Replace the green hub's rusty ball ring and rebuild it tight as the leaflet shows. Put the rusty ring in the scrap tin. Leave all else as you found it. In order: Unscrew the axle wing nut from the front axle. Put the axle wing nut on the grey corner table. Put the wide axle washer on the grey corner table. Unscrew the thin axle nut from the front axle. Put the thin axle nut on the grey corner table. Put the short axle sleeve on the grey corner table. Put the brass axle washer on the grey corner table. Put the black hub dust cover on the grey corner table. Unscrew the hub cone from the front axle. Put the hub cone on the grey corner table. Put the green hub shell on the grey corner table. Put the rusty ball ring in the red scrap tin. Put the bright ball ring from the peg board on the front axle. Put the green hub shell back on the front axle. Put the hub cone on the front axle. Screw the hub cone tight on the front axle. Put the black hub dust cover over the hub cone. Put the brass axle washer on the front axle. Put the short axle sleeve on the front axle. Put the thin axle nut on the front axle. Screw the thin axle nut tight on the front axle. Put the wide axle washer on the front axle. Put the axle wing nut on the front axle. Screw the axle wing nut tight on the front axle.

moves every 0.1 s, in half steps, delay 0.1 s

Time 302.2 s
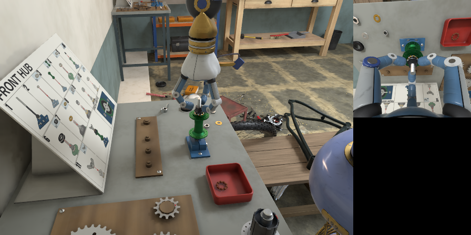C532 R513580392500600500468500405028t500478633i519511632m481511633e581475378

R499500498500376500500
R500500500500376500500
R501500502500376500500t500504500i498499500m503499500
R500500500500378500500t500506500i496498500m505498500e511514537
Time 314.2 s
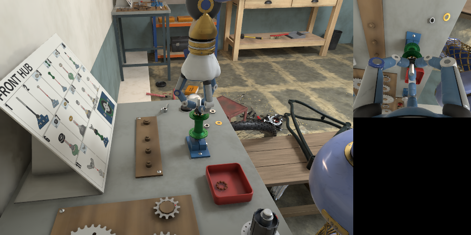C532 R513580392500600500598500479014t500485633i513507633m486508633e585478390

R500500500500548500500t500500499i499499499m501499499
R500502500500590500500t500503498i496498497m504497497
R500502500500612500500t500504497i496498496m506497496
R498500501500618500500t500504498
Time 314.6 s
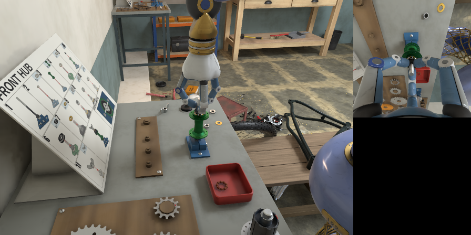C532 R513580392500600500586500448013t500485632i511506633m487508633e584477387

R498500501500618500500i496497497
R498500501500618500500t500502499m505496497
R500500500500618500500t500502499i495496496m505495496
R499500503500620500500t500503499i494496496m506495496
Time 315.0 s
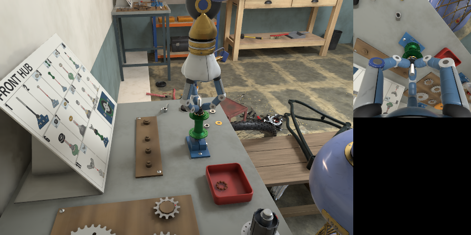C532 R513580392500600500518500402012t500486632i511507633m487508633e582475380

R499500503500620500500
R499500503500618500500e494496485
R499500503502616499500i493495495
R499500503502616499500
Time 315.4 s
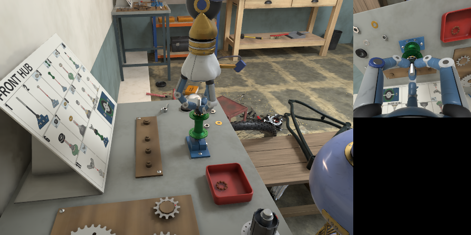C532 R513580391500600500437500423012t500487632i511507633m487508633e580474376

R500500504500620500500
R500500504501618502500
R500500504501618502500
R500500504500618500500
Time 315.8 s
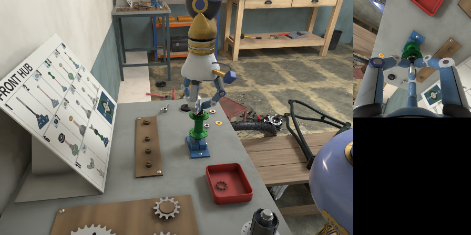C532 R513580391500600500400500496011t500486632i512507633m488507632e579474372

R502500504500618500500
R502500504500620500500i492495494
R502500504501618502500t500504498i491495493m506496496e498500490
R502500504501616502500t500505497i490495492m507496495
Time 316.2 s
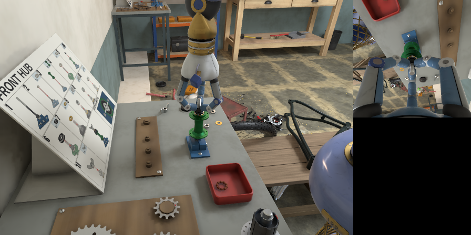C532 R513580391500600500432500573011t500486632i512506633m488507632e577473368

R502500504500618500500
R502500504500618500500
R502500504500620500500t500506497i490494492m508496494
R502500504500610500500t500505498i493496495m507497496
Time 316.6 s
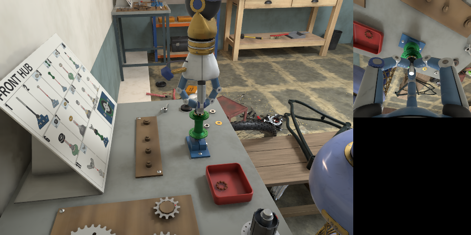C532 R513580391500600500510500600011t500486632i511506633m488506632e576473365

R501500502500568500500t500502499i497499498m502499498
R501500502502516499500t500499500i501500500m500501500
R501500502502452499500t500498500i502501500m499501500
R501500502500404500500t500498500m498501500
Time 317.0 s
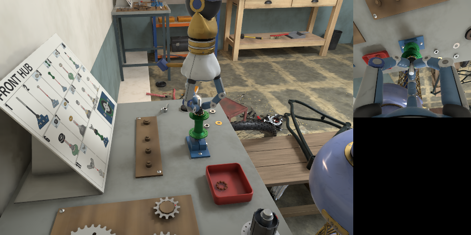C532 R513580392500600500556500583011t500485633i511506633m488506632e575473363

R503500501500380500500t500497500i503502500m497502500
R502500499500374500500t500495500i506504500m495503500e509500522
R500502500500376500500t500493500i506504500m495504500
R500502500499378498500t500496500i505503500
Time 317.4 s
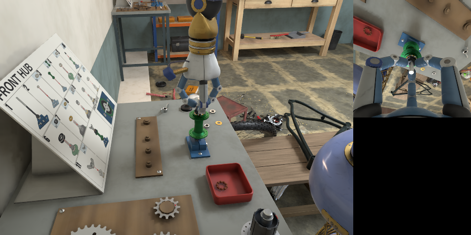C532 R513580392500600500482500598019t500481633i514508633m485508632e577473366

R500500500499378498500t500499500
R500500500500378500500t500506500i497498500m503499500
R500500500500376500500t500507500m504498500
R500500500500384500500i496498500
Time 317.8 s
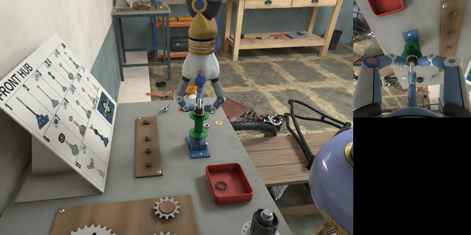C532 R513580392500600500413500549026t500478633i518511633m482511632e578474370

R500500500500426500500t500504500i496498500m504497500
R500500500500470500500t500504500i496498500m504497500
Rt500504500i500499500m504497500
Rt500504500i501500500m504498500
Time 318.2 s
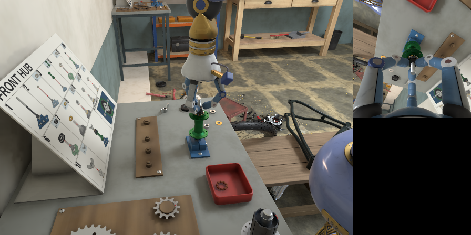C532 R513580392499600500400499495015t500485633i514508633m487508633e579474372

R500500500500506500500t500499499m504498500
R500500500500532500500t500501499i498499499m501500499
R500500500500560500500t500504497i494496496m504497496
R500500500500574500500
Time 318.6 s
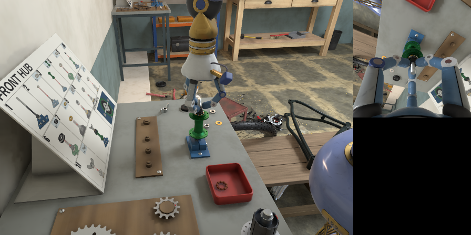C532 R513580392500600500400500503013t500486633i515508633m490506633e579474371

R500500500500576500500i495497497e497500497
R500500500500578500500i494497497m504497497
R498500501500576500500t500505497i493497496m505496497
R497500499500560500500i491497495m505496496
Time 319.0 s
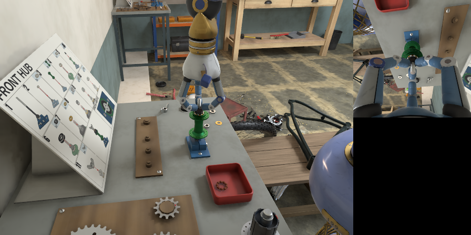C532 R513580392500600500416500555012t500486633i515507633m490507632e578473370

R498500501500544500500t500507496
R498502501501526502500t500508495i489498494m506494495
Ri488499493m506492494
R498502501500502500500t500509494i487499493m507491494
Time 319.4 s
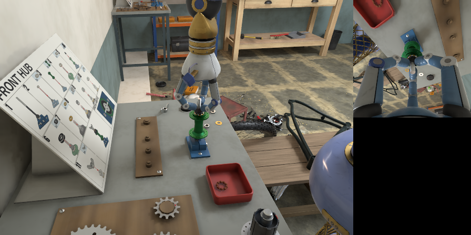C532 R514580392500600500439500579013t500486633i516506633m490508632e578473368

Ri486499492m507490493
Rt500510493i485498492m508490493
R496502502500504500500t500511493i484498491m508489492
R496502502500526500500
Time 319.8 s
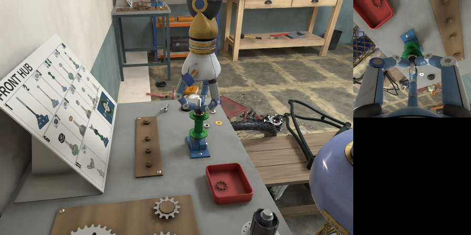C532 R514580392500600500439500580013t500486633i516506633m490508632e578473368

R498502501500552500500t500512492i482498490m509488491
R496502502501566502500
R496502502501566502500t500513491i480499488m510486489
R497502503500558500500
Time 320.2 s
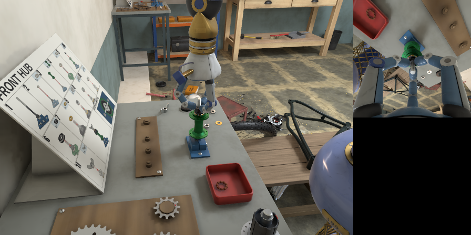C532 R514580391500600500466500594013t500486633i516505633m490509633e577473367

R499502503500544500500t500513491i481497488m512485488
R499502503500526500500t500514490m512485487
hold
Rt500515489i482495487m513485486
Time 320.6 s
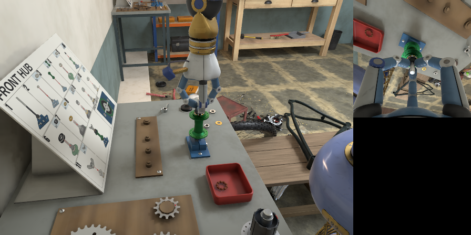C532 R513580391500600500497500600011t500486633i513507632m490507633e577473366

hold
R499502503500504500500
R499502503500528500500
R499502503500552500500
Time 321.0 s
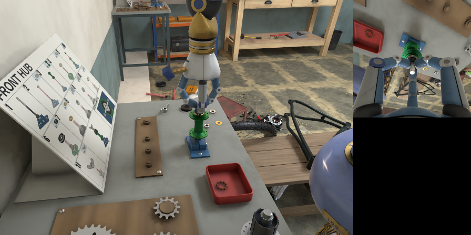C532 R513580391500600499500501600011t500486633i513507632m490508633e577473366

R497502503502566499500
R498502505502568499500i479497486m511482485
R498502505500560500500
R498502505501546502500
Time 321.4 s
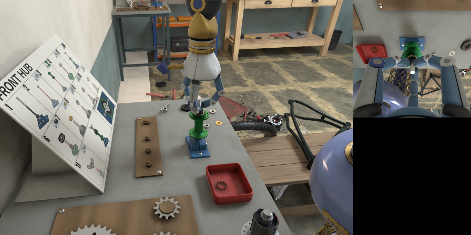C532 R513580391500600500543500590013t500485634i515506633m492511633e576473364

R498502505501526502500t500516488i479499487m509478485
hold
R500502504500504500500
Ri481498488m509476485
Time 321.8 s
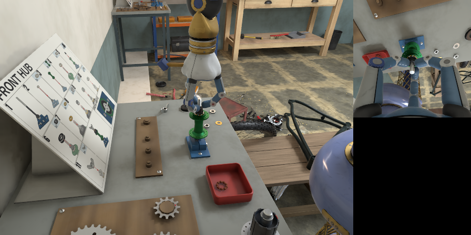C532 R513580391499600500556501583013t500485633i513507633m492512633e576473363

hold
Rt500513491i487496492m508482488
Rt500505497i495499497m503495497
Rt500499500i501500500m500501500
Rm499501500
Rt500498500i503501500m498501500
Rt500497500i503502500m497502500
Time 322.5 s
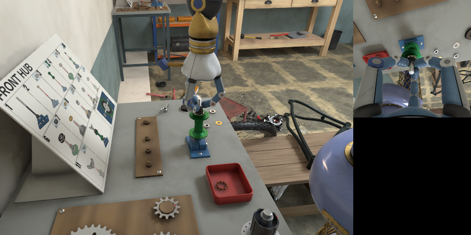C532 R513580392499600500557501582015t500484633i513508633m492512633e576473363

Rt500494500i505503500m493503500
R500502500t500491500i506504500m490502500
Rt500495499m491500500
Rm494498500
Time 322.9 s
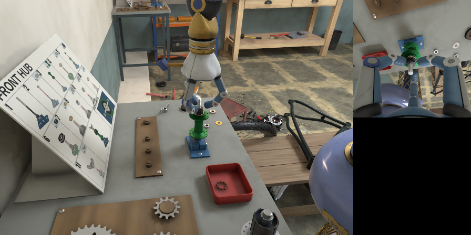C532 R513580392500600500557500582028t500476633i519511632m484514633e576473363

hold
Rt500501500
R500496500
R500480500
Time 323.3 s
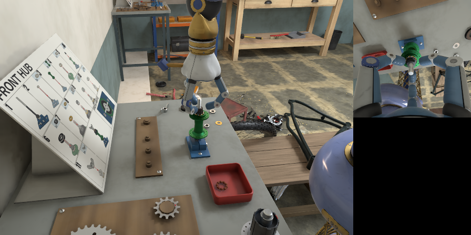C532 R513580392500600500557500582031t500476633i521512633m480512633e575473363

R500460500
R500448500
R500444504500494500500t500497500i502501500m497501500
R496450523501460497500t500492500i507504500m493504500
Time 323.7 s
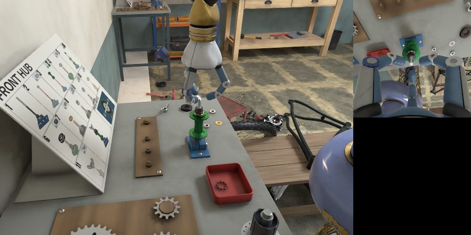C532 R513572392499600500557501582031t500477633i521512633m480512633e579472362

R495460545501422497500
R494480559499400498500e495508535
R494494563500396500500i502501500
R494504563500396500500
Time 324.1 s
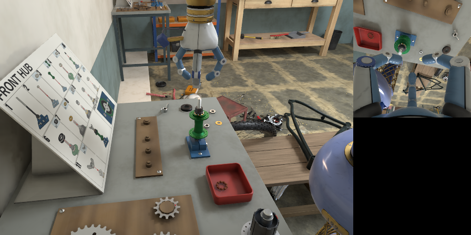C532 R512565401500600500505500600046t500469633i527516633m473516633e580472365

R493504557500396500500
R494506554500396500500
R495504552500396500500
R495504552502394499500
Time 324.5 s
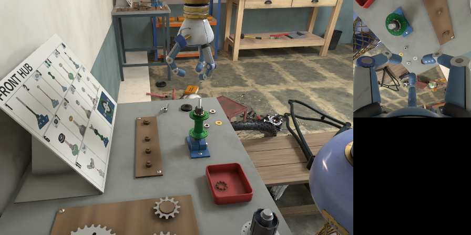C532 R511566413500600500436500577047t500469633i527516633m473516633e577475373

R495504550502394499500
R496506549500396500500
R496504547500396500500
R494504548500396500500e502520547
